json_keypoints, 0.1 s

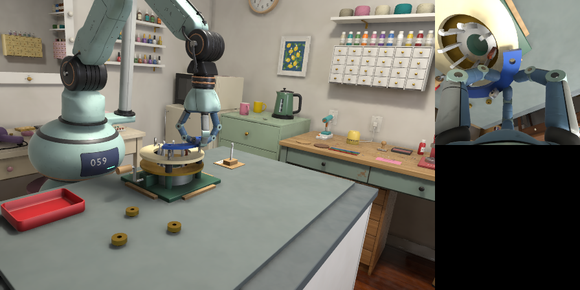R 524 30 132, 0 1 -100, 92 38 1, 25, tips 0 -22 132, 16 10 131, -18 10 132. Base. Camera 1036 -553 334, -59 76 -25, 78 63 7
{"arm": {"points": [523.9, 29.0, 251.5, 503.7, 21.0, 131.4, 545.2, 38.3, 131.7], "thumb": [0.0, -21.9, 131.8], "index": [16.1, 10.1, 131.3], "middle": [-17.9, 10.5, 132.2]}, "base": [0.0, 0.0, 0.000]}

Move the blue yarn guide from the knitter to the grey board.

{"arm": {"points": [525.7, 30.3, 260.5, 512.9, 23.9, 140.5, 540.6, 35.2, 140.6], "thumb": [0.0, -19.6, 130.3], "index": [17.0, 7.1, 131.3], "middle": [-16.9, 7.5, 130.2]}, "base": [-0.1, 0.0, 0.000]}
